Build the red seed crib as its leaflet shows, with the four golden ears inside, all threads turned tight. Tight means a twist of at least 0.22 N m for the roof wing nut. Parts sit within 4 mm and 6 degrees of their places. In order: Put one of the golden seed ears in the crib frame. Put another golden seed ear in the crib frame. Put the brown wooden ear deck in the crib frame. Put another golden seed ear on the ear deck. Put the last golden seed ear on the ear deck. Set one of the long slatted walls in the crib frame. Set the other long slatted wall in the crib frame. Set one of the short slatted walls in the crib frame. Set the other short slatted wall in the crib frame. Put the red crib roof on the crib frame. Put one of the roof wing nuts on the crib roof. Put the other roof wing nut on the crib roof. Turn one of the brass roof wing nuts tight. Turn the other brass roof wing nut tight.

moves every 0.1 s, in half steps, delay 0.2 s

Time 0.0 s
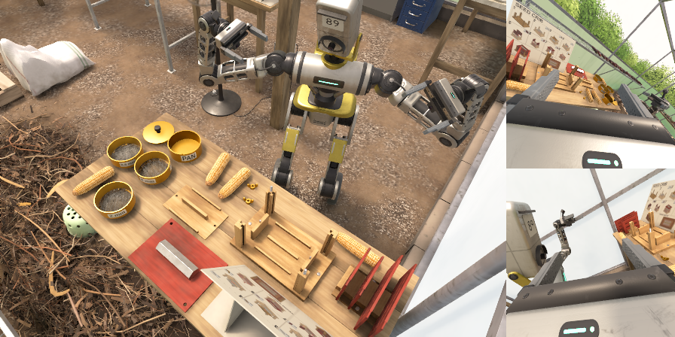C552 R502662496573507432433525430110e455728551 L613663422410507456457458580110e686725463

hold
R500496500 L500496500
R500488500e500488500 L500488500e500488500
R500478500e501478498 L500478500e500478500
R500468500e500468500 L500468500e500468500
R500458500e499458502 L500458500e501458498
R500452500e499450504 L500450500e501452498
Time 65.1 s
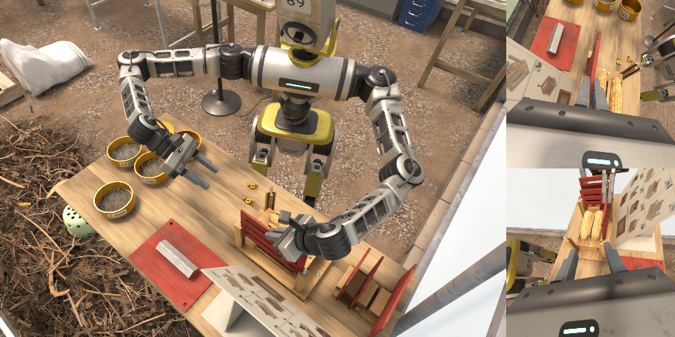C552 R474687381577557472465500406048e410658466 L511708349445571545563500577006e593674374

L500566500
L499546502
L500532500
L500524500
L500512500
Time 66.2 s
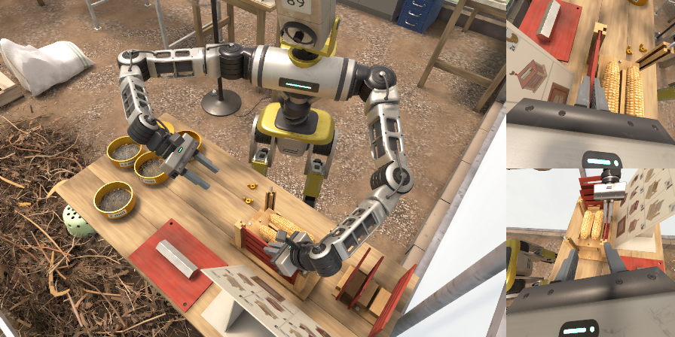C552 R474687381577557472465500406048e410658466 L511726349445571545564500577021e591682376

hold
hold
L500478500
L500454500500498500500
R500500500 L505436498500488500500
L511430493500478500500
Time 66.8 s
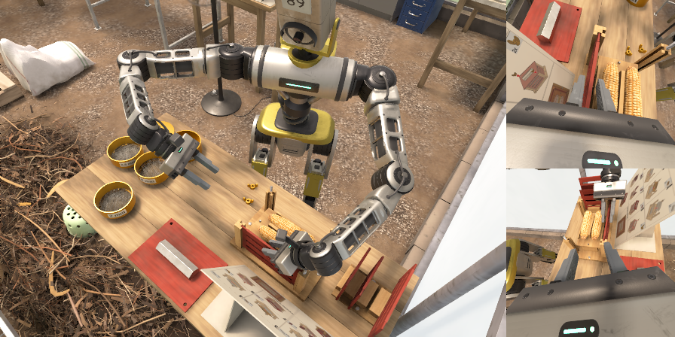C552 R474687381577557472465500406048e410658466 L511721349445570545563500578022e593680376

L527430488500470500500
L543432485500464500500
L559446482500464500500
L570460482500464500504
L577474480502464501500
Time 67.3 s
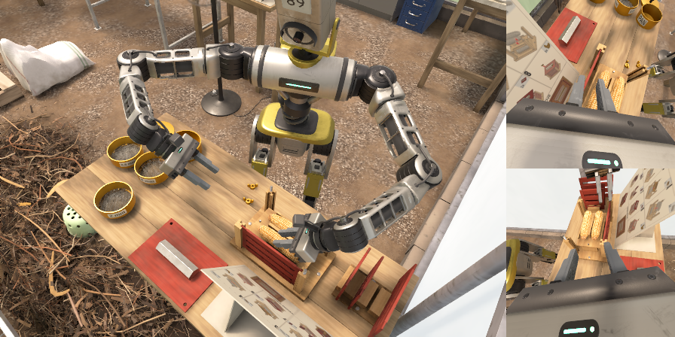C552 R474687381577557472465500406048e410658466 L521703346435571526538501592022e612674377

L579486479502464501500
L582496477500464500500
L584502478500464500500
L584508478500464500500
L584512478500464500500
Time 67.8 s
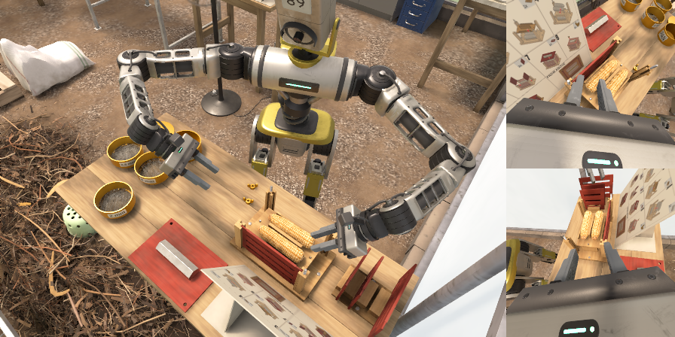C552 R474687381577557472465500406048e410658466 L543699340429571502503500600026e634672387

L583518480500464500500e558488552
L583520480500464500500e551484549
L583522480502464501500
L584522478500462500500
L584524478501462498500
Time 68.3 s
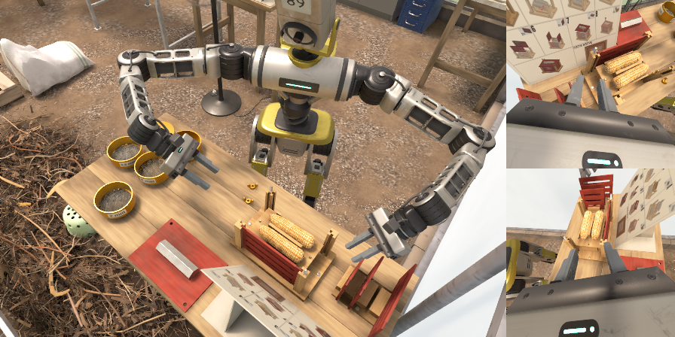C552 R474687381577557472465500406048e410658466 L566704334432570478468500595026e650669402

L583526480501464498500
L581526479500464500500
L581526479500464500500
L579526480500466500500
L572524482500470500500
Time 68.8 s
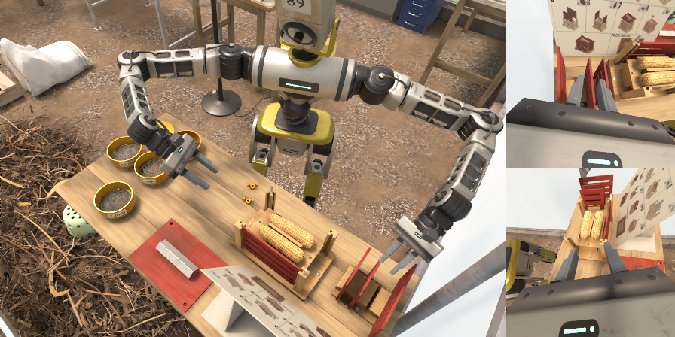C552 R474687381577557472465500406048e410658466 L590711328445571455437500578026e658666413

L553518487500476500500
L535512491500484500500
L516506495
hold
hold
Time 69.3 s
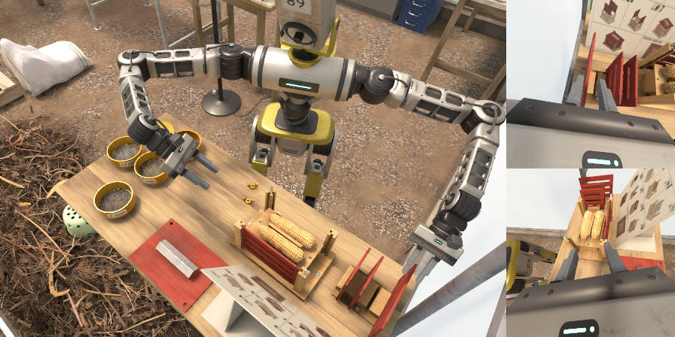C552 R474687381577557472465500406048e410658466 L602715324454571446423500564026e660664418

hold
L500500500
L498502499
L494512492500498500500
L487522483
L481532476
L477536473
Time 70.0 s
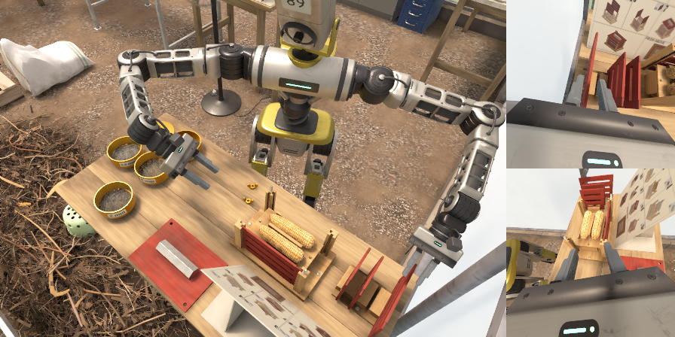C552 R474687381577557472465500406048e410658466 L601717322455571446423500564026e659666415

L477536473
L481532476
L485524482
L490516486
L496508492
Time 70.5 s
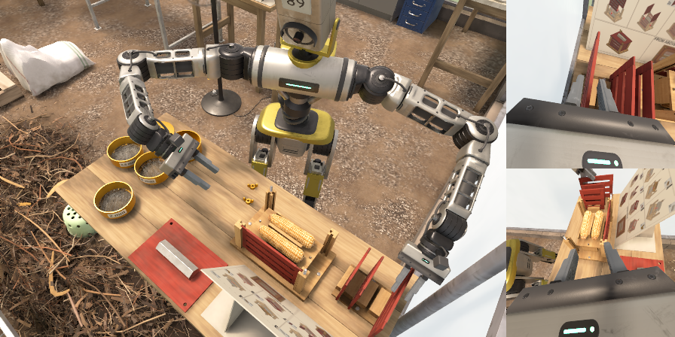C552 R474687381577557472465500406048e410658466 L595726316455571446423500564026e654671408

hold
L500500500
L500500500500500500474
hold
hold
hold
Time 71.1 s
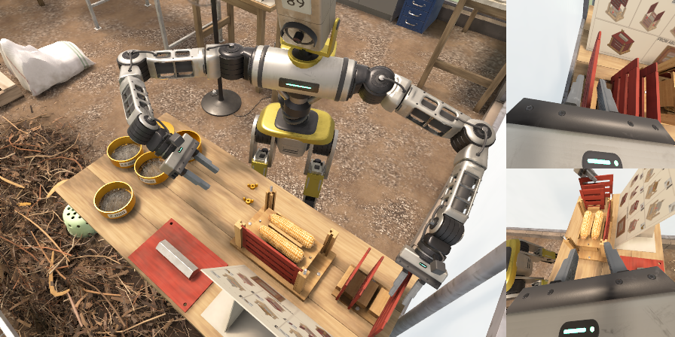C552 R474687381577557472465500406048e410658466 L595728315455571446423500564005e653672407

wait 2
L499478502
L497454501
L498432499
L496420501500504500500e506472502
L486416504500518500500
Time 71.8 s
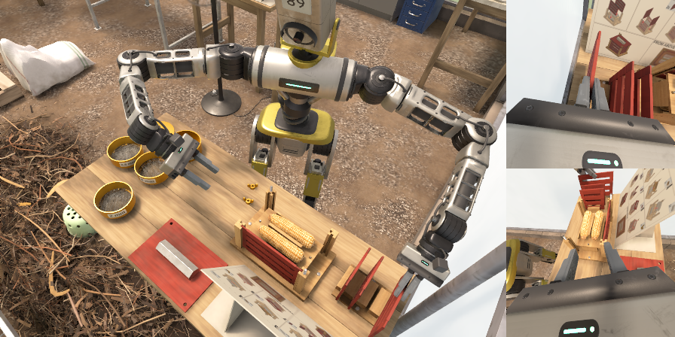C552 R474687381577557472465500406048e410658466 L595721315455571446423500564006e654670408

L479418506501530498500
L470422509501536498500
L463424515500536500500
L457428521500536500500
L452434528500536500500
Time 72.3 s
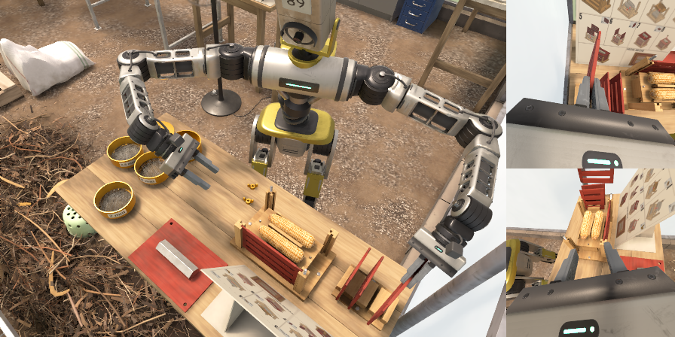C552 R474687381577557472465500406048e410658466 L589698317444571458440500580006e652665404

L448442535500536500500
L446448541500536500500
L443456548501536498500
L442462552501536498500
L442472558500536500500
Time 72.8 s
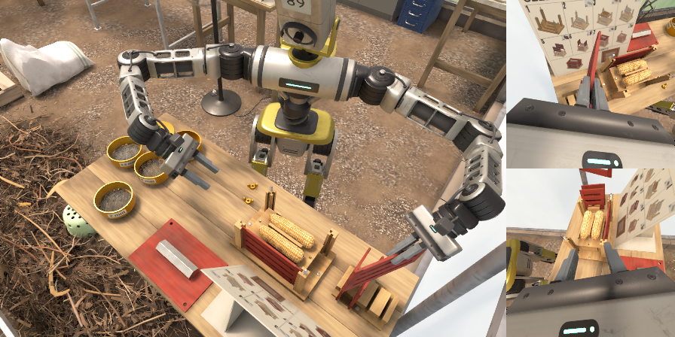C552 R474687381577557472465500406048e410658466 L575682326434572479471501596006e646663397

L443478563500536500500
L446484566500536500500
L447490569500536500500
L447498569501534498500
L449504569501536498500
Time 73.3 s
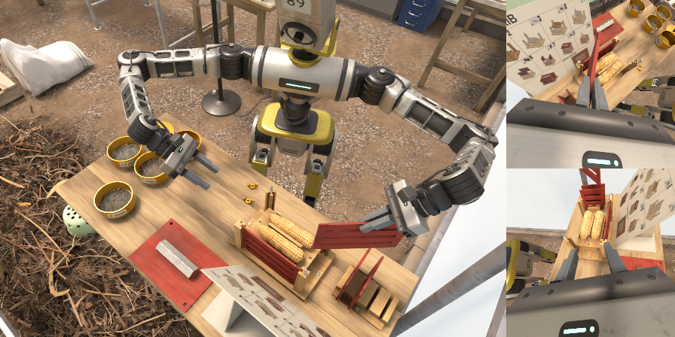C552 R474687381577557472465500406048e410658466 L559675344431572503505501600006e641663392

L451508570502536501500e479498482
L451514570502536501500e475502481
L453518569500536500500
L455526565500534500500
L458530560500532500500
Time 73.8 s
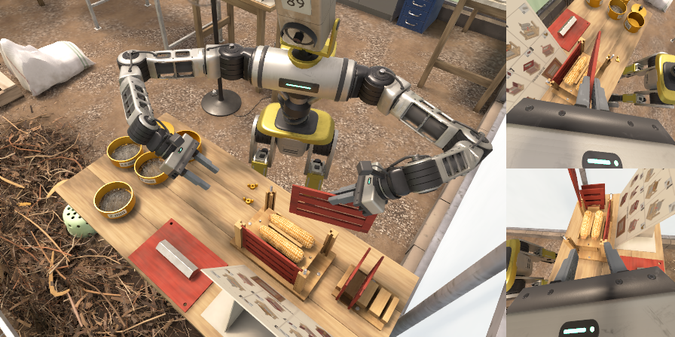C552 R474687381577557472465500406048e410658466 L545677363437573527539500592006e634664387

L463530553501530498500
L473524537498522499500
L482516521500514500500
L492508510500508500500
hold
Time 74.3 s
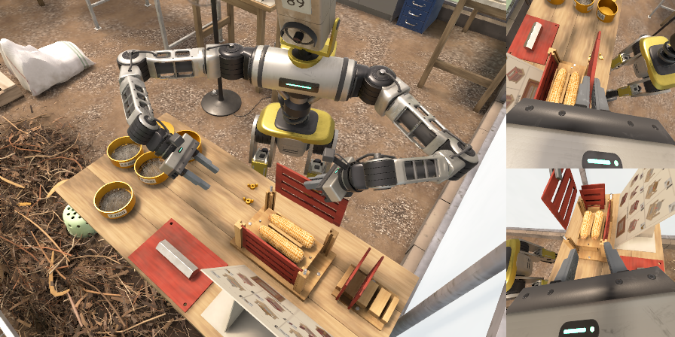C552 R474687381577557472465500406048e410658466 L536685377447574542562501578006e627668382

hold
hold
L501516498
L500530500
L499532502
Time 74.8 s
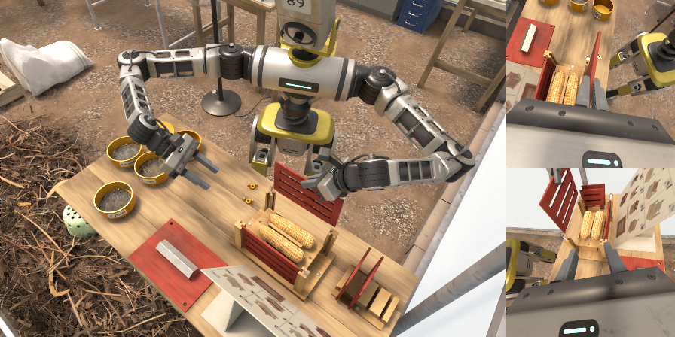C552 R474687381577557472465500406048e410658466 L535687378448574543564500577006e626668382

L494526504
L492524506
L494522506
L496512505
hold
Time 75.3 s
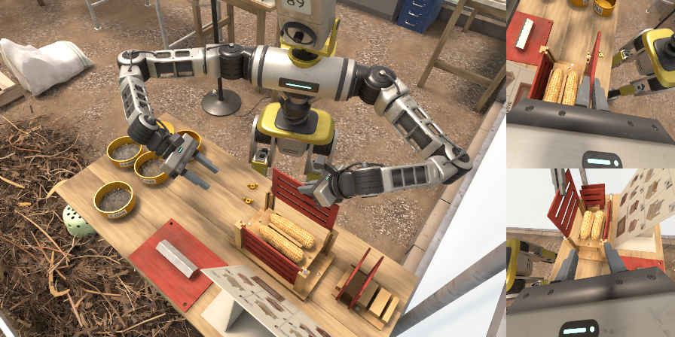C552 R474687381577557472465500406048e410658466 L534694379448574542564500577006e627672383

hold
L503516497504500506500
L509534492508500509500
L508558494
L503576497
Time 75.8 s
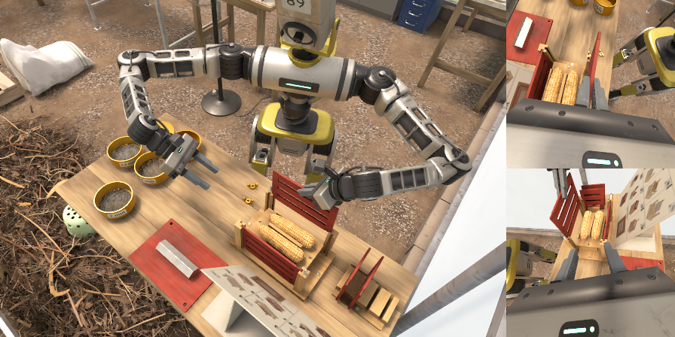C552 R474687381577557472465500406048e410658466 L535699378446571544564500577006e628674384

L501586498e503526510
L500582500
L502566501
L500548500
L500532500
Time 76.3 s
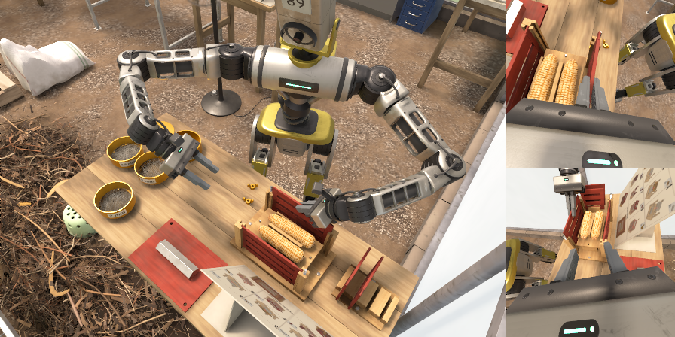C552 R474687381577557472465500406048e410658466 L535720378445571545564500577006e629682387

L500524500
hold
hold
L500502500500500500500
hold
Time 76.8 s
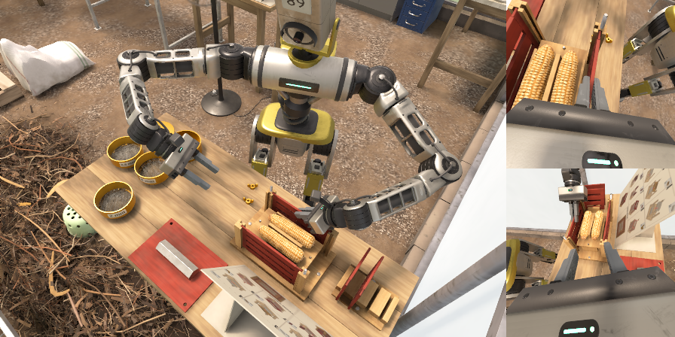C552 R474687381577557472465500406048e410658466 L535725378445570545564501577006e629684388

hold
L500502500500500500516
hold
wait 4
L500478500
L501454498500498500500
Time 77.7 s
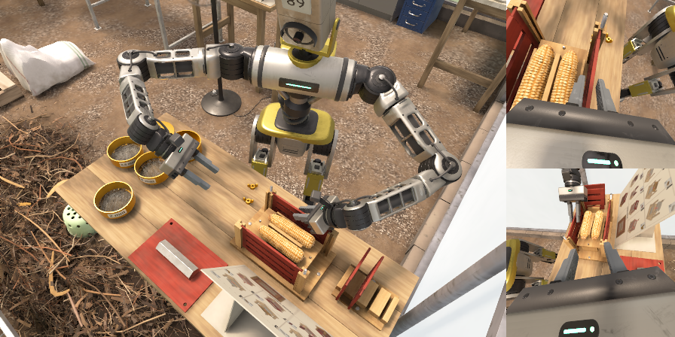C552 R474687381577557472465500406048e410658466 L535725378445570545564501577022e629685388

L501446496500488500500
L504446493500476500500
L513450486500468500500
L522452478500466500500
L531460472500464500500
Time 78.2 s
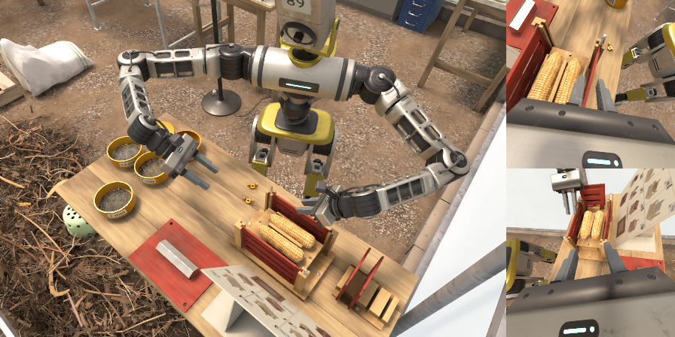C552 R474687381577557472465500406048e410658466 L537712376439571535550501586022e634679390

L536470468500462500500
L542478464500464500500
L545484462502464501504
L546492463502464501500
L546498463500464500500
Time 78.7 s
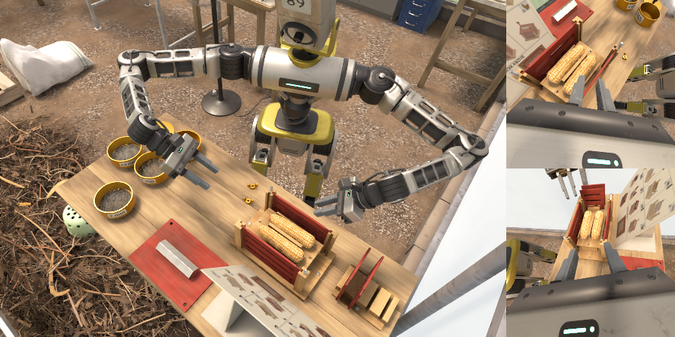C552 R474687381577557472465500406048e410658466 L547704367430571512517500599026e646672398

L547504461500462500500
L549508462500462500500
L549510462498464499500
L548512464500464500500
L548516464500464500500
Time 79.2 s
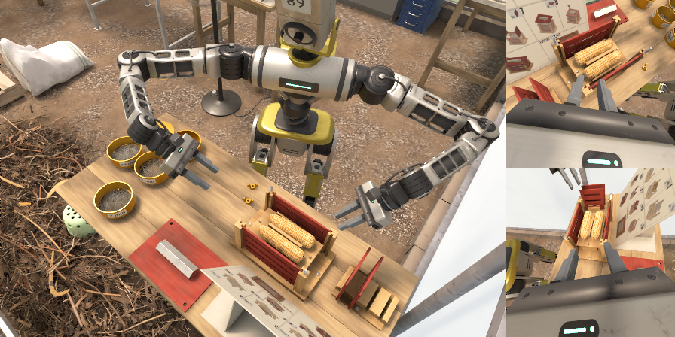C552 R474687381577557472465500406048e410658466 L561705356430571486481500598026e655668409

L548518464500464500500
L548518466500464500500
L548520464500462500500
L550522464500462500500
L550520466500464500500
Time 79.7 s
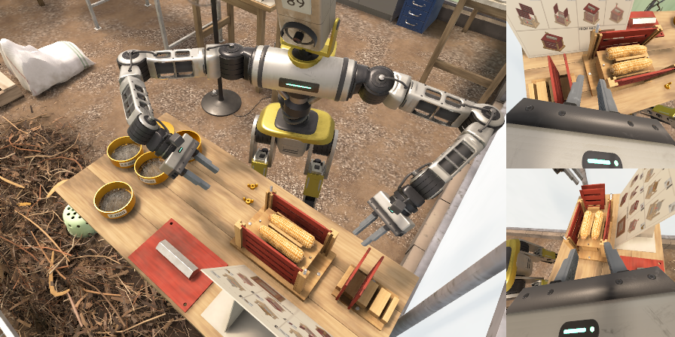C552 R474687381577557472465500406048e410658466 L574710346439570463448500586026e659665416

L545520469500466500500
L541518472501468498500
L532514479501476498500
L522510486500484500500
hold
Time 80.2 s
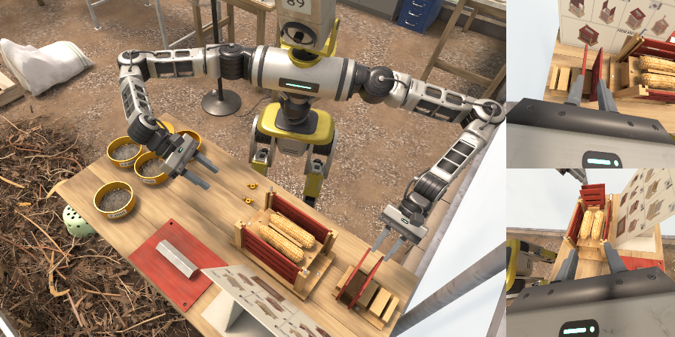C552 R474687381577557472465500406048e410658466 L586715338453571447425500566026e660664419

hold
L500500500
hold
L499502497
L492510491
L485522482
L481532476
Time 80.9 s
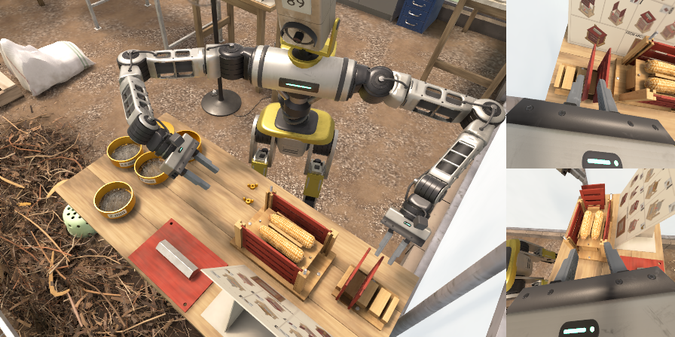C552 R474687381577557472465500406048e410658466 L586716336455571446423500564026e660665418

L477536473e480522466
L477536473e481518468
L479530474
L485524482
L491518489
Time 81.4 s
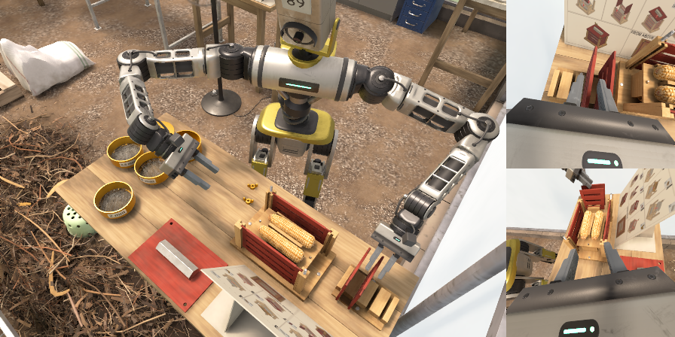C552 R474687381577557472465500406048e410658466 L580725329455571446423500564026e655671409

L496508494
hold
L500500500
L500500500500500500474
hold
hold
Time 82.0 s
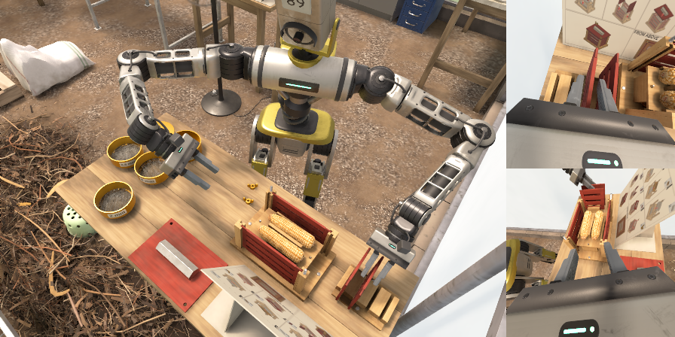C552 R474687381577557472465500406048e410658466 L579728327455571446423500564026e653673408

hold
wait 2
L500478500
L500454500
L500432500
L499418497
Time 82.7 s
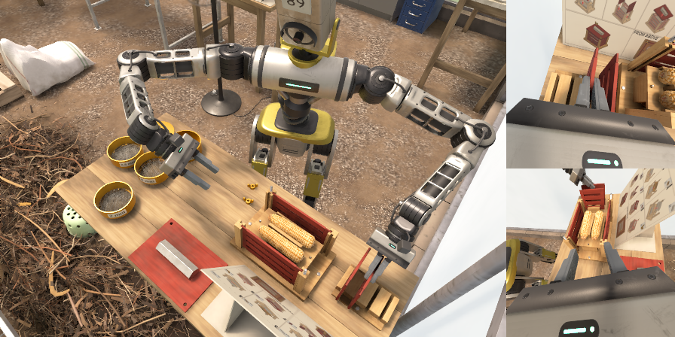C552 R474687381577557472465500406048e410658466 L579724327455571446423500564005e654671408

L492408497
L489402496
L477408499501500498500
L466420501
L451434508503500499500
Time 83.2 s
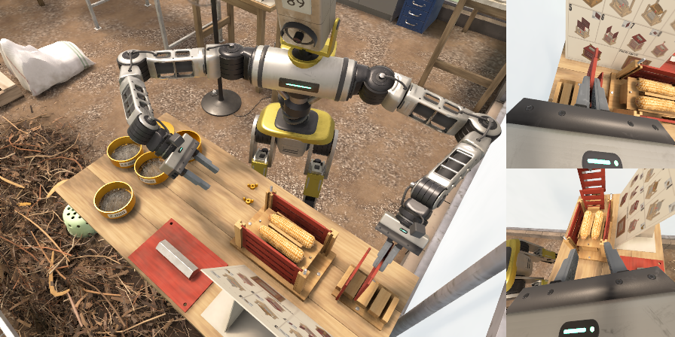C552 R474687381577557472465500406048e410658466 L577700327455571446423500564005e653667406

L437448518503500499500
L423462533503500497500e464490456
L416474543503500497500e454488450
Re501500498 L419488546503500497500
L426500544503500497500
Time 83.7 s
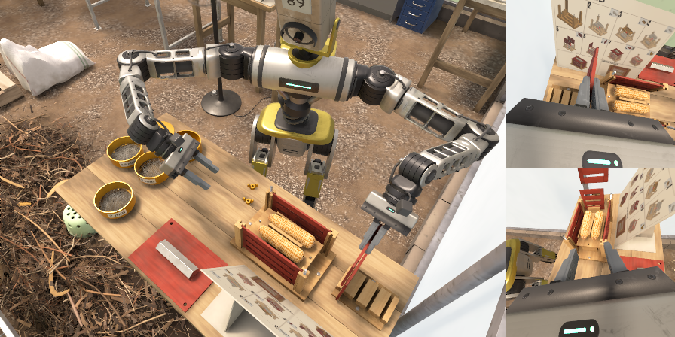C552 R474687381577557472465500406048e410659466 L560685333457573448423500564005e643664394

L444504534
L465508522502500501500
L483504511
hold
hold
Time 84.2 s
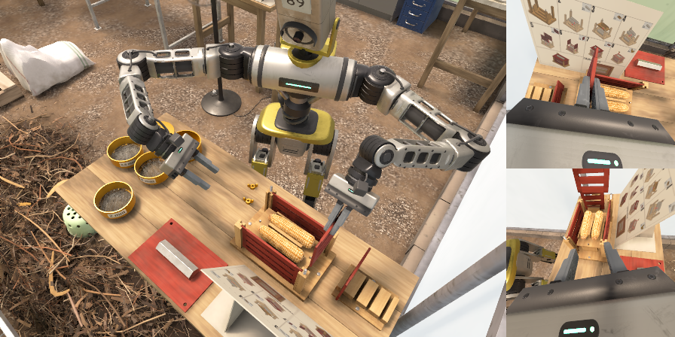C552 R474687381577557472465500406048e410658466 L545685342458575449423500564005e635664387

hold
L502518501
L500534500
L499534497
L496526494
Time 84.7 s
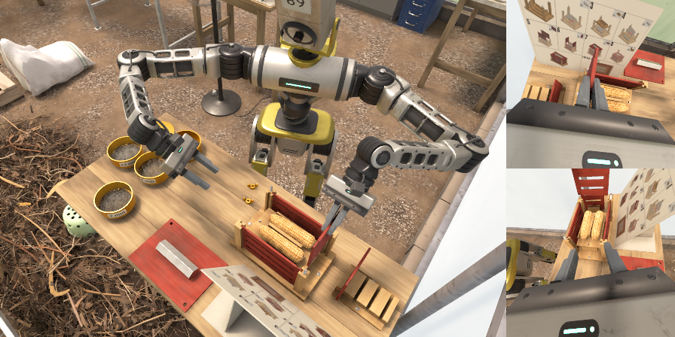C552 R474687381577557472465500406048e410658466 L545689342458575449423500564005e636666388

L494524492
L494522492
L498514495
L497502497
hold
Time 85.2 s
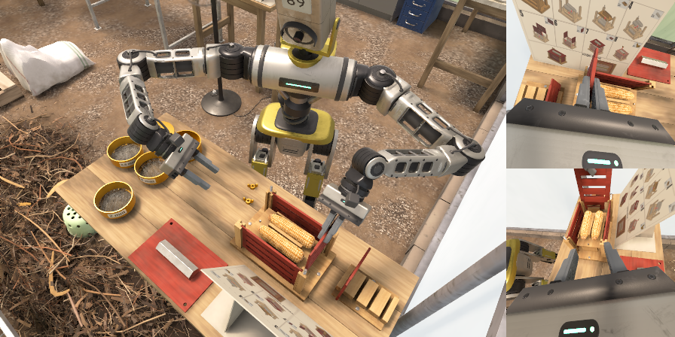C552 R474687381577557472465500406048e410658466 L544695341458576450423500564005e635668388

hold
L505512504492500506500
L509530510489500509500
L508556509492500506500
L503578503
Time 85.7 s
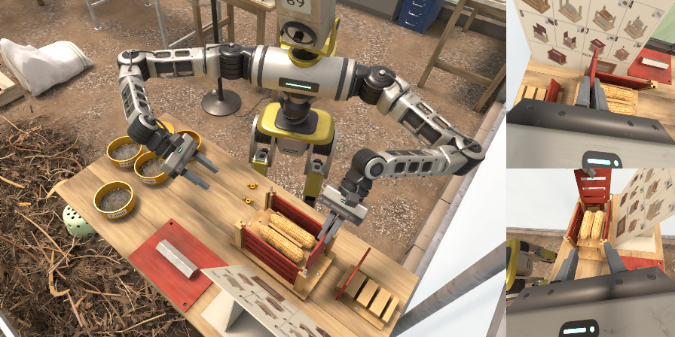C552 R474687381577557472465500406048e410658466 L545698342456572446423500564006e638671390

L501586503
L502584501
L502568501
L500548500
L500534500
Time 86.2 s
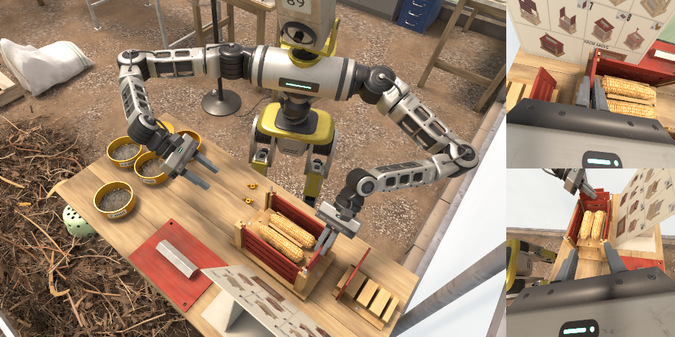C552 R474687381577557472465500406048e410658466 L545720342456571445423501564006e639680394

L500524500
L499512502
hold
L500502500
hold
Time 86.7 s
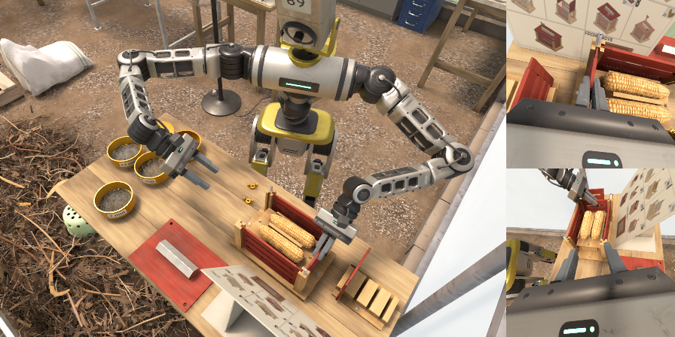C552 R474687381577557472465500406048e410658466 L545725342456571445423501564005e638682394

L500502500502500501516
hold
hold
L500500500
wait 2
L500480500e502484494
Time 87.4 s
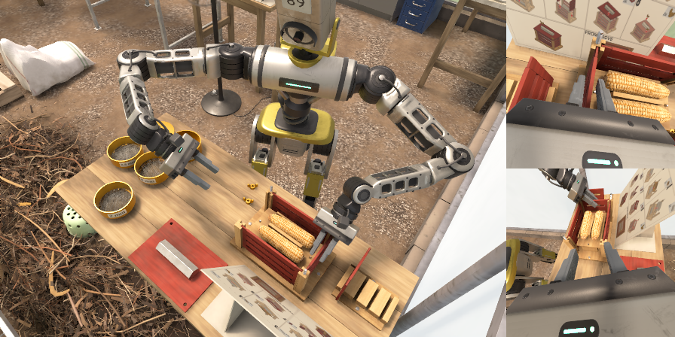C552 R474687381577557472465500406048e410658466 L545726342455571446423500564021e638682394

L500460500
L504452499501500498500
L513452498503500497500
L528456497506500496500
L548464495508500494504
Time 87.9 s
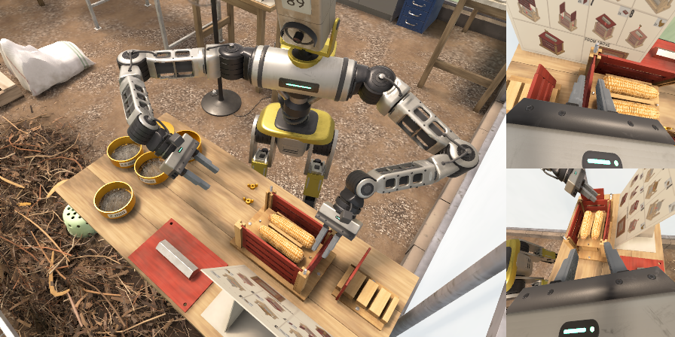C552 R474687381577557472465500406048e410658466 L547716342456572446423501564021e640677393

L570476492509500492500
L588488490511500491500
L591502489511500491500
L581514492510500491500
L561516494508500494500
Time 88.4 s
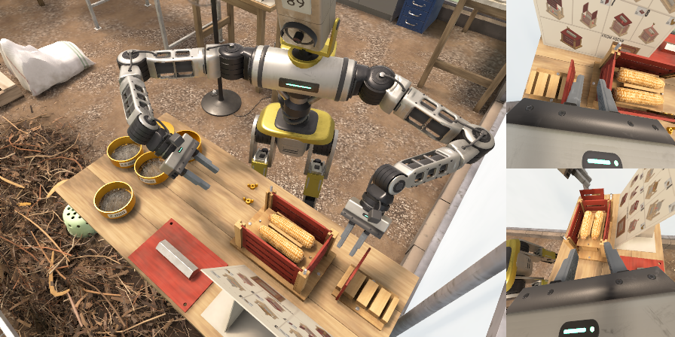C552 R474687381577557472465500406048e410658466 L566711340462580453423500564025e650669402

L537514496506500496500
L518508498
hold
hold
hold
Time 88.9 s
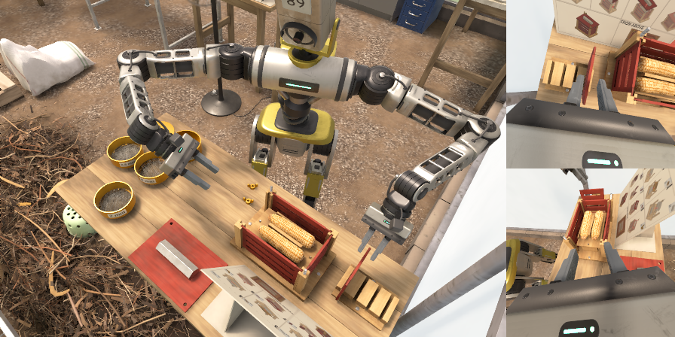C552 R474687381577557472465500406048e410658466 L576713339465583457423500564025e653668406

L494512494
L488528485
L484538480
L482542479
L484540480e480512478
L485538482
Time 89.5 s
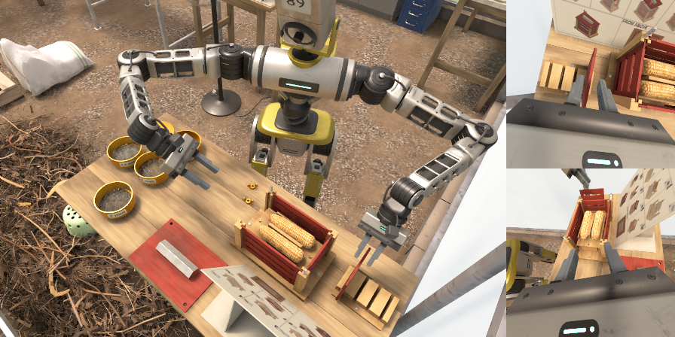C552 R474687381577557472465500406048e410658466 L573720336465583457423500564025e650671402

L488528485
L491520490
L496510494
hold
hold
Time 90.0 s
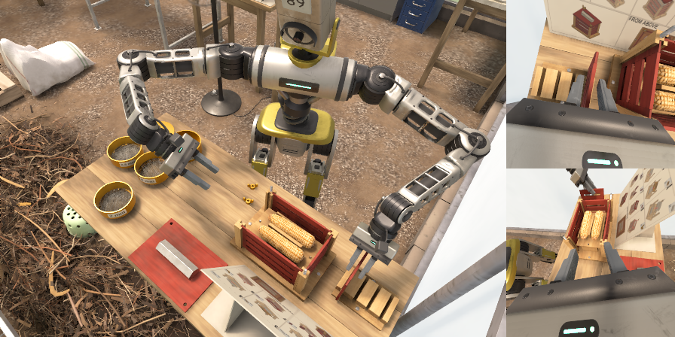C552 R474687381577557472465500406048e410658466 L570728332465583457423500564025e646674399

L500498500500500500474
hold
L500500500
hold
hold
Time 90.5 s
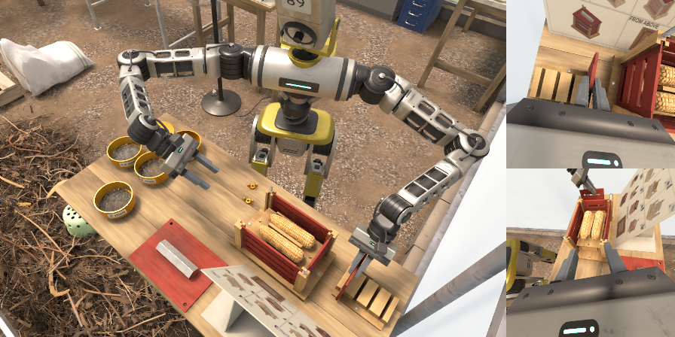C552 R474687381577557472465500406048e410658466 L570728332465583457423500564006e646674399

hold
L500478500
L499454502
L497432503
L492420506
L481410512
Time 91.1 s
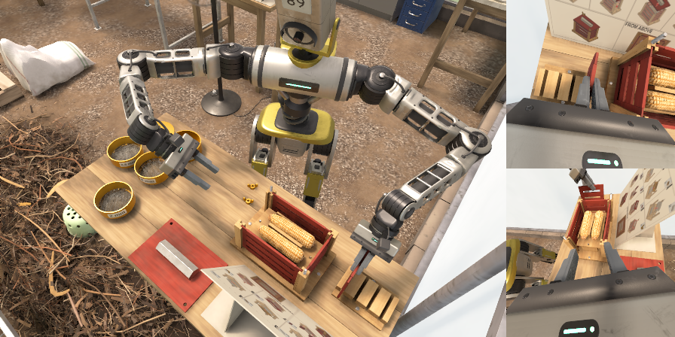C552 R474687381577557472465500406048e410658466 L569719332465583457423500564005e647671399

L468406521
L455412527499500502500
L444420534e472474469
L436428539497500501500
L430438544
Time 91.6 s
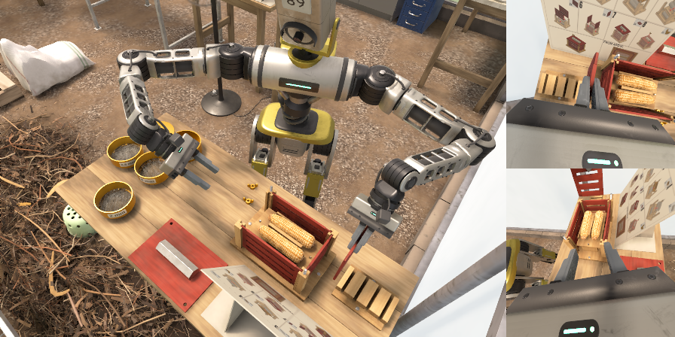C552 R474687381577557472465500406048e410658466 L559694338464582456423500564005e642665393

L424450548499500502500
L419462551499500502500
L414476553497500503500
L412488554
L411500556e419486464
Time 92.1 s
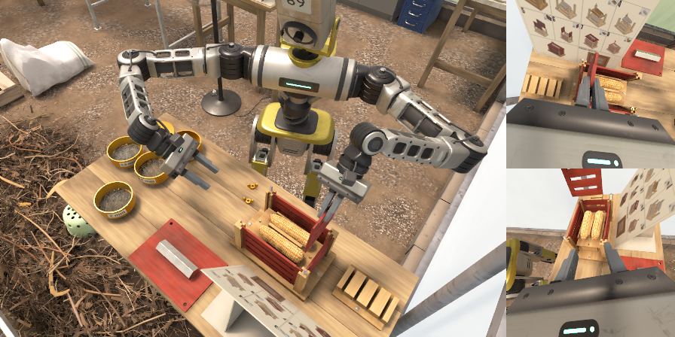C552 R474687381577557472465500406048e410658466 L538682352463581455423500563005e627660382

L413510557499502502500e417490470
L414514555497502503500e411492476
L414514553e405498480
L419512552e403496488
L426510549499500502500
